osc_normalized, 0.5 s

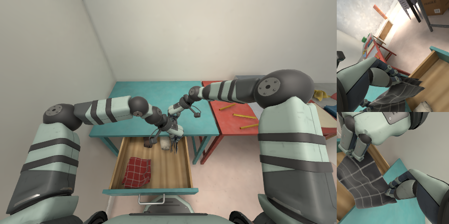R 527 -31 1001, 5 0 -100, -5 100 0, 0, tips 12 31 106, 17 44 106, 3 43 106, -10 39 102. L 402 -36 995, 2 1 -100, 0 100 1, 0, tips 13 -31 106, 20 -42 105, 3 -40 104, -10 -38 102. Base. Head 0 48. Camera 134 0 1501, 67 0 -75, 0 -100 0

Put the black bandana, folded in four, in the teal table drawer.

[-0.220, -0.065, -0.071, 0.002, -0.081, -0.015, 1.00, 0.000, 0.000, 0.000, 0.000, 0.000, 0.000, 0.000, 0.000, 0.000, 0.000, 0.000, 0.000, -0.225, -0.042, -0.067, -0.001, -0.002, -0.047, 0.99, 0.000, 0.000, 0.000, 0.000, 0.000, 0.000, 0.000, 0.000, 0.000, 0.000, 0.000, 0.000, 0.000, 0.000, 0.000, 0.000, 0.000]
